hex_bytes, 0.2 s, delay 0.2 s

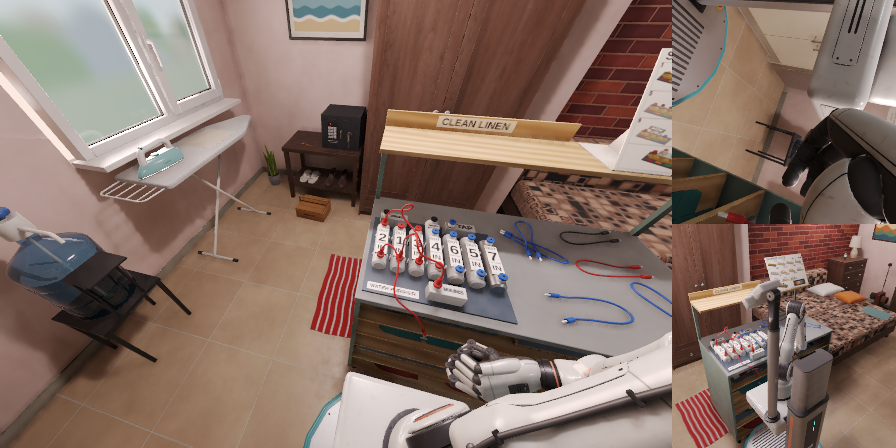R 345 726 220, -39 54 75, -83 14 -54, 10, tips 25 44 154, 25 89 156, 9 62 105, -14 57 94, -30 55 84. Base. Head 14 43. Camera 1541, 0 69 73, 100 0 0

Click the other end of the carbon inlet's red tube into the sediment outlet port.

7F67B29607FA8077C4EB0800800800800800800800800800800800800800800800800800800800800
